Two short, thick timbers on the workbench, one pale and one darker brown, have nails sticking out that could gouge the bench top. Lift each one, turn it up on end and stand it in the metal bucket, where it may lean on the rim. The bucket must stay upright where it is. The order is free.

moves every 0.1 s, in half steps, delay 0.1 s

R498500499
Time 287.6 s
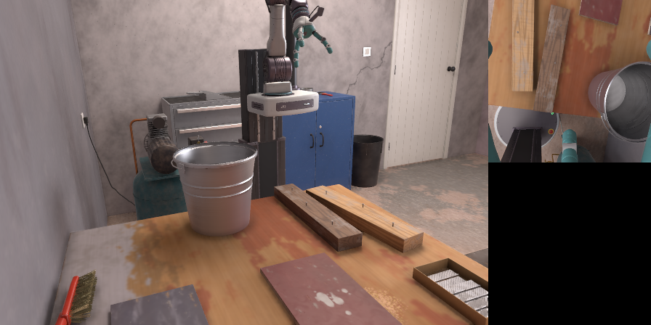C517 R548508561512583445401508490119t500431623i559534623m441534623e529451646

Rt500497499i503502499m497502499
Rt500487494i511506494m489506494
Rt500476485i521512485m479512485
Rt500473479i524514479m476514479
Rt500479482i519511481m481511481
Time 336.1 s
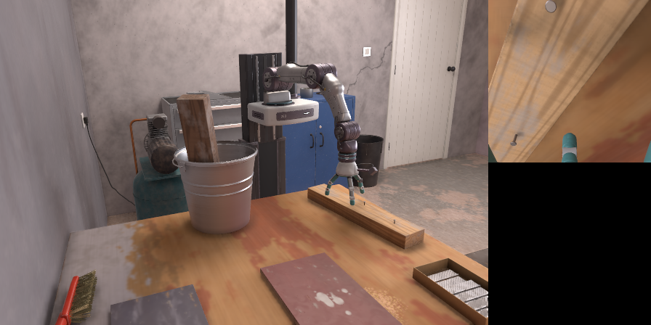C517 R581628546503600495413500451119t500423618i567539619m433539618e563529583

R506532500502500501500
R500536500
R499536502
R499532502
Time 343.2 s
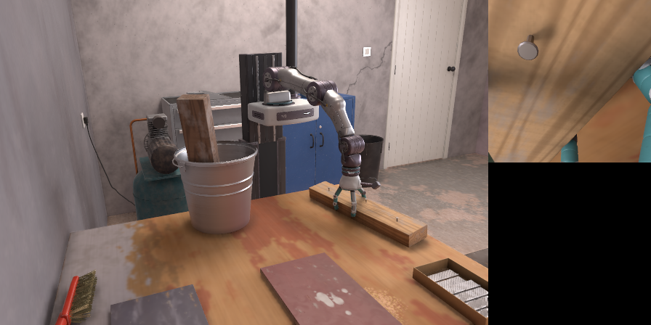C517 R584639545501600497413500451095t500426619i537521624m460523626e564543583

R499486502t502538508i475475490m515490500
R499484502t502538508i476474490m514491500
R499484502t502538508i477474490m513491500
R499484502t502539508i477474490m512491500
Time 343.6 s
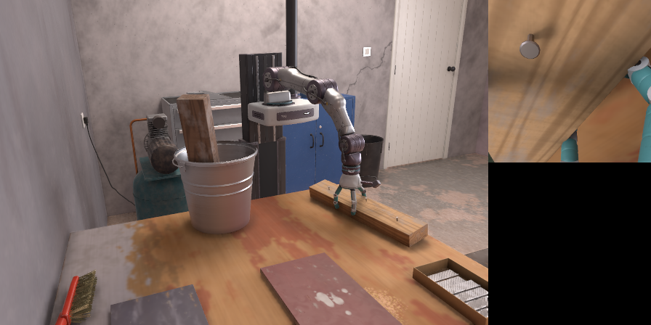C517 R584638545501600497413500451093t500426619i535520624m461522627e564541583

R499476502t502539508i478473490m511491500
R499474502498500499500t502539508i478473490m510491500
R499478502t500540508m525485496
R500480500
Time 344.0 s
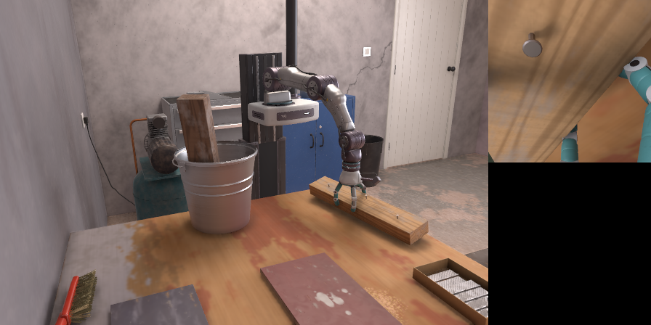C517 R584635545501600497413500451093t500426619i535520625m461522627e564537583

R500480500
R499482502500500497500
R499484502
hold
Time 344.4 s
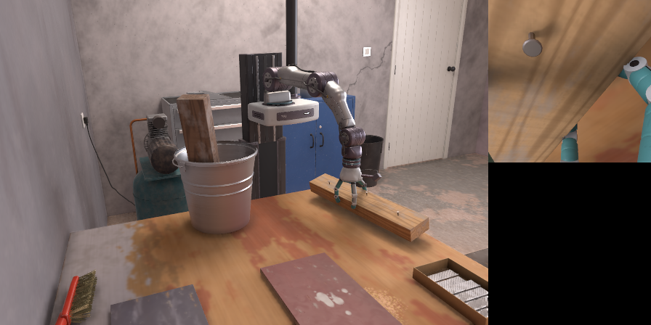C517 R584632545501600497413500451091t500425619i534520625m463521627e564535583

hold
hold
hold
R499484502
R499474502498500496500
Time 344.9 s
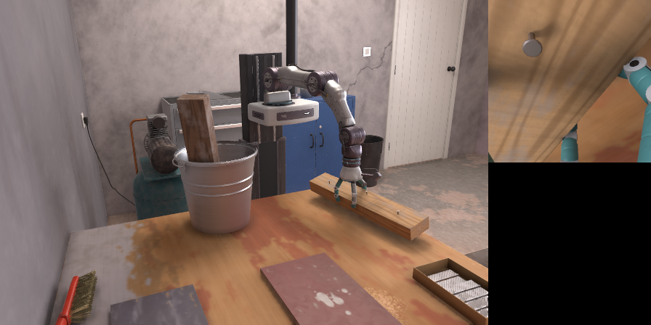C517 R584631545501600497413500451091t500425618i534520625m463521627e564534583

R497464500495498496500
R497458500495498496500
R497448500495496496500
R494440500495494496500
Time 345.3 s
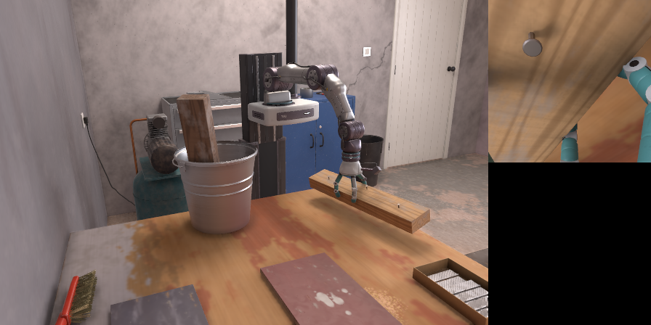C517 R583626545502600495413500450091t500425618i534520625m463521627e563528583

R493430499494490495500
R490422499493486496500
R486414498491480495500
R482410500490474497500
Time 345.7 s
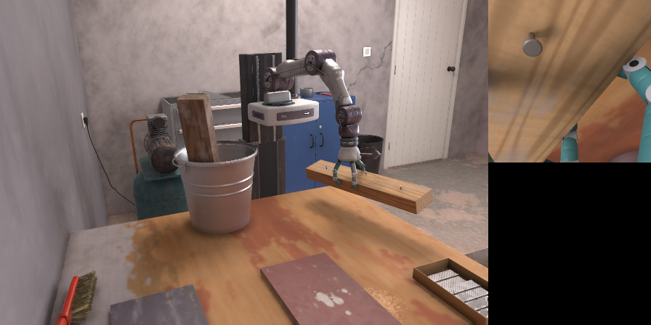C517 R582612545504600491417499444091t500425618i534520625m463521627e561514585

R477410499488470498500
R473412498490466499500
R469416497489466501500
R467416496489466501500
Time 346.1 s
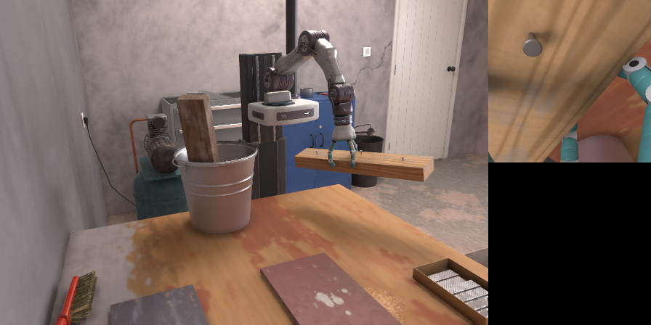C517 R577594544507599484432493427091t500425618i534520625m463521627e556498590

R463416495487468503500
R457414492486468504500
R454414493486468504500
R451414493486468507500
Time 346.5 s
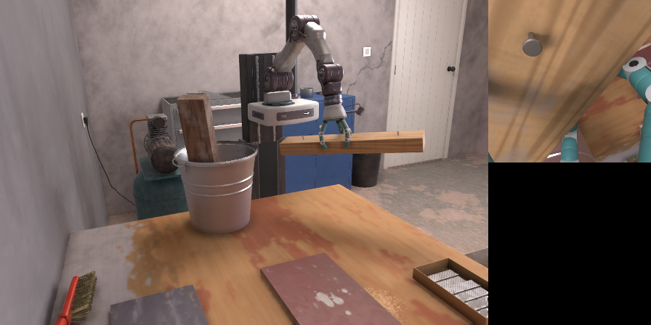C517 R568577543509597477453483413091t500425618i534520625m464521627e548485596

R447416492486470507500
R442418491485470508500
R440420491484470510500
R438422490485472511500
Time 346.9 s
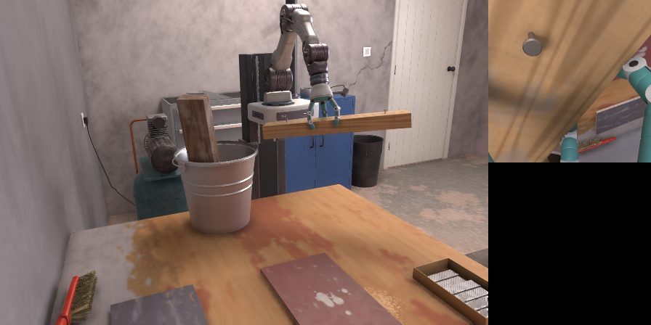C517 R557560540508594468476471407091t500425618i534520625m464521627e540475605

R435428490484474513500
R432432490483474514500
R428434492483474517500
R426438492485476518500
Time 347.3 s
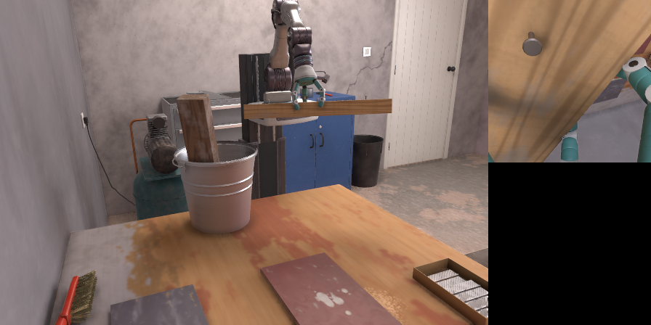C517 R543545538505590457500457410091t500425618i534520625m464521627e533469613

R423444493483478520500
R423446493485480521500
R421448494485480524500
R420452496485482524500
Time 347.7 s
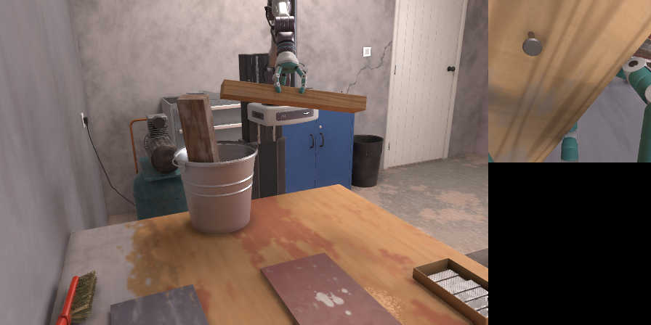C517 R527534536499585447523449417091t500425618i534519625m464521627e528466620

R422456497485484524500
R424456494487484525500
R429460495489486525500
R431466495489488525500
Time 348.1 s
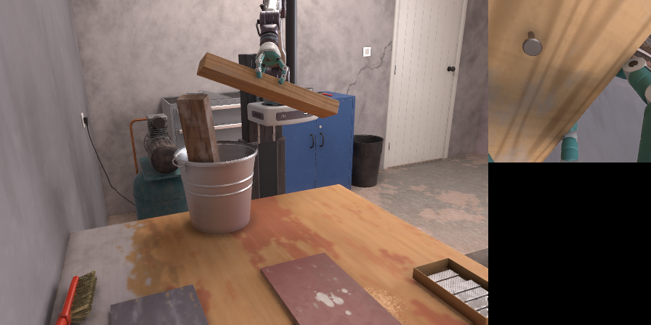C517 R511524535490578438545447428090t500425618i534519625m464521627e525465624

R437468494489490522500
R441472495490492521500
R446476496492494519500
R450478497493494518500
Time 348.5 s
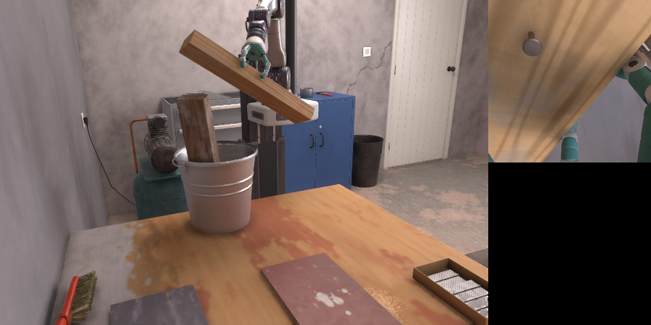C517 R498519533482570431559452435090t500425618i534519625m464521627e523464625

R457480498496494517500
R462484499496496515500
R476488501496498507500
hold
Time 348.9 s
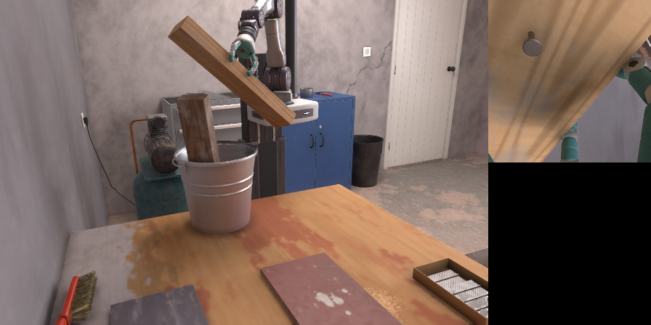C517 R489515532475564427568458440090t500424618i534519624m464521627e521465625

hold
hold
R499496504502498501500
R496496505
R487494503500498506500
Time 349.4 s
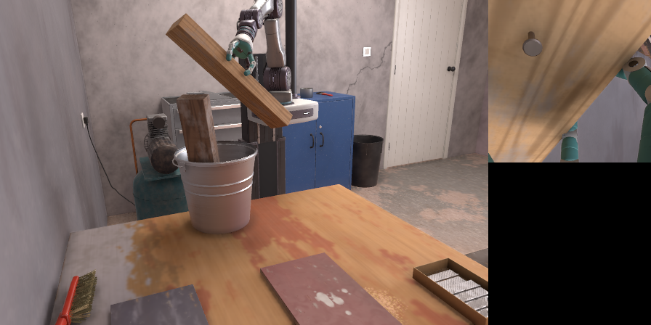C517 R488515532474563427569459440090t500424618i534519624m464520627e521465625

R477490502498498512500
R470490501497496516500
R465490502496496517500
R462494502495496522500
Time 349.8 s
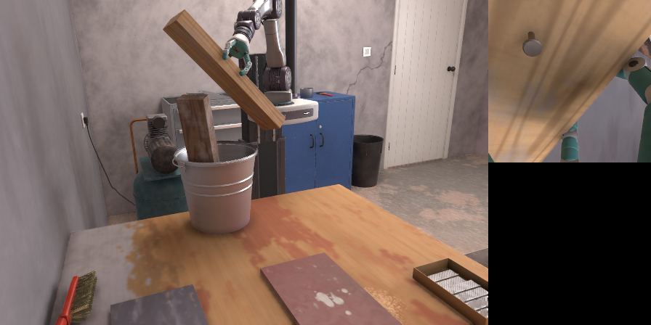C517 R484514531471560426573463442090t500424618i534519624m465520627e520465625

R460498501494496523500
R460504501491496526500
R462514499491494529500
R469532500490494531500
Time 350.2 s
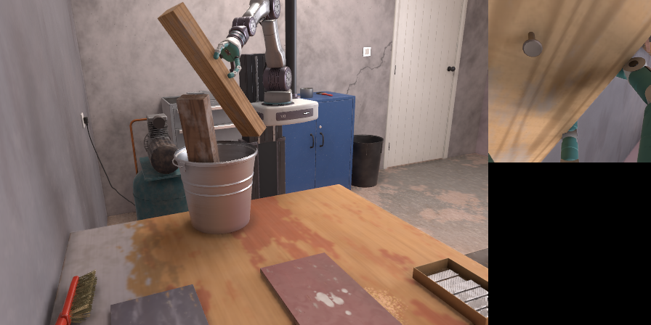C517 R476514530465551421580473447090t500424618i534519624m465520627e518466623

R476552501487494531500
R485576506487496528500
R493592512488496524500
R503596518491498516500
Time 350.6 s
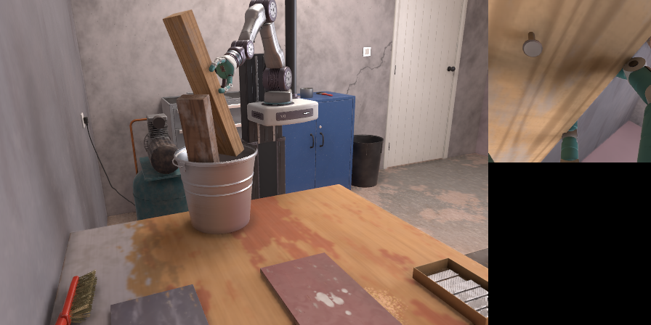C517 R471526529459535416587487452090t500424618i534519624m465520627e513470616

R507594519494498510500
R510588519496498507500
R511582517
R511576515497500503500
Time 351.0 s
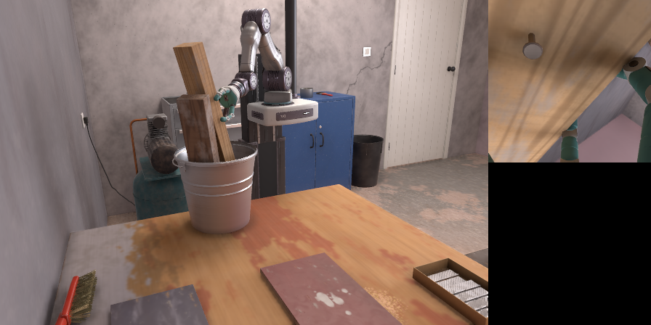C517 R472547532458527414589493454090t500424618i534519624m465520627e507480603

R508570512497500503500
R505564509
R504558508
R502554507
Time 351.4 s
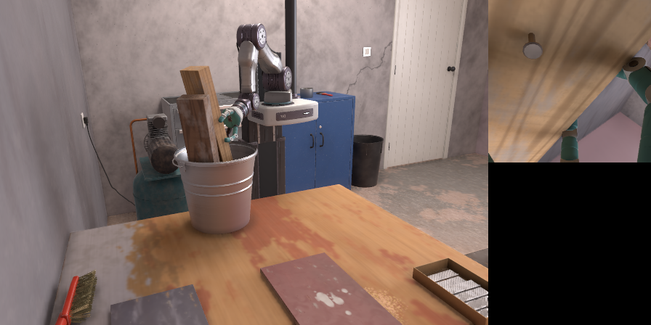C517 R474563534458525413589493455090t500424618i534519624m465520627e502494592

R500548506
R500540506
R499534504
R500528503
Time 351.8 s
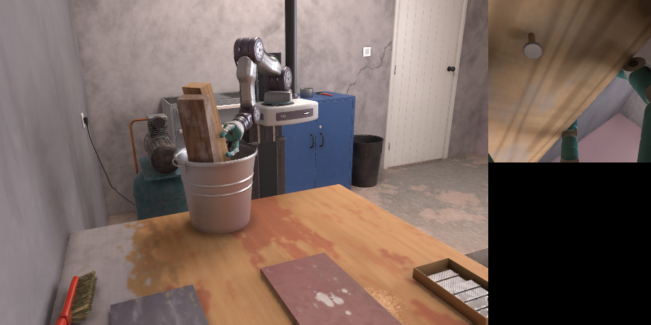C517 R474575534458525413589493455090t500424618i534519624m465520627e500505587

R500524503502500501500
R500516503
R499510504
R499504504
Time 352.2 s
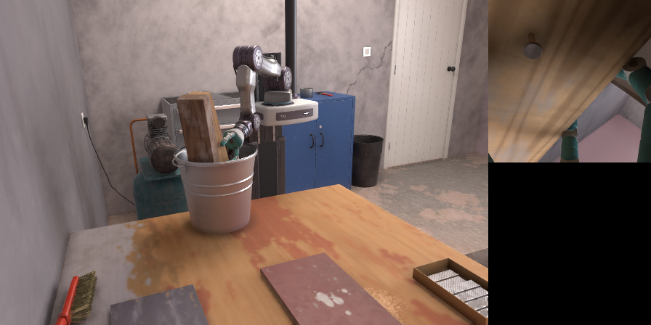C517 R474581534458525413589493455090t500424618i534519624m465520627e499511585

hold
hold
Rt500532508i479488494m516491498
R499500502t500518507i503502501m493504500
